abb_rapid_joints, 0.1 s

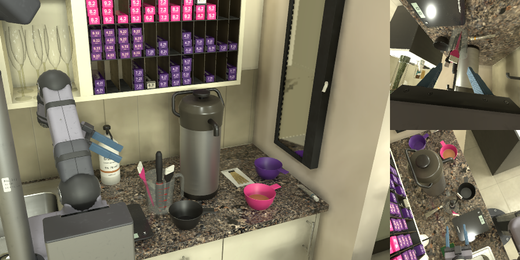R joints -6 34 99 -52 82 136, 434 -176 252, -23 -81 -54, 96 -27 -2, 80. Torso joints 919. Camera -850 63 909, 84 -36 -40, -38 -92 2
MoveAbsJ [-5.8,34.1,99.1,-52.2,82.1,135.7], vmax, fine, tool0;
g_MoveTo 79.9;
Set_torso [919.0];

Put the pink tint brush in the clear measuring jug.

MoveAbsJ [-6.2,34.0,98.9,-51.9,82.7,135.6], vmax, fine, tool0;
